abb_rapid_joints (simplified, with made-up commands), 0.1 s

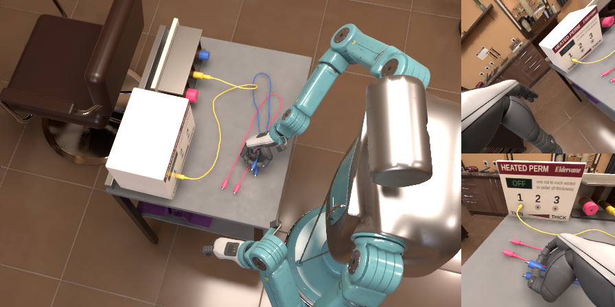R joints 37 45 -79 113 10 -48 112, 387 -86 30, -4 60 -80, 96 -21 -20, 1, tips 18 35 106, 19 57 108, 7 44 63. L joints 19 30 -10 144 26 -113 32, 377 242 229, -2 0 -100, -100 0 2, 96, tips 15 12 123, 21 -106 124, 4 -106 125. Torso joints 390. Base. Camera 256 496 1655, 12 -35 -93, -97 -24 -4
T_ROB_R: MoveAbsJ [37.4,45.5,-79.2,113.2,10.1,-47.9,111.9], v10, fine, tool0;
T_ROB_R: g_MoveTo 0.6;
T_ROB_R: Set_thumb [17.9,34.7,106.0];
T_ROB_R: Set_index [19.1,56.9,108.0];
T_ROB_R: Set_middle [6.8,43.8,62.7];
T_ROB_L: MoveAbsJ [18.6,30.2,-9.8,143.8,25.6,-113.2,32.2], v10, fine, tool0;
T_ROB_L: g_MoveTo 96.0;
T_ROB_L: Set_thumb [15.1,12.0,123.1];
T_ROB_L: Set_index [21.2,-105.7,124.2];
T_ROB_L: Set_middle [4.1,-106.2,125.3];
Set_torso [389.5];
Set_base [0.0,0.0,0.0];

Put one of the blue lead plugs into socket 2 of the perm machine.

T_ROB_R: MoveAbsJ [36.9,41.2,-74.3,110.2,14.4,-54.3,118.9], v200, fine, tool0;
T_ROB_R: g_MoveTo 0.0;
T_ROB_R: Set_thumb [20.9,56.2,92.0];
T_ROB_R: Set_index [23.5,35.9,92.0];
T_ROB_R: Set_middle [6.8,44.2,62.0];
Set_base [0.2,0.0,0.0];
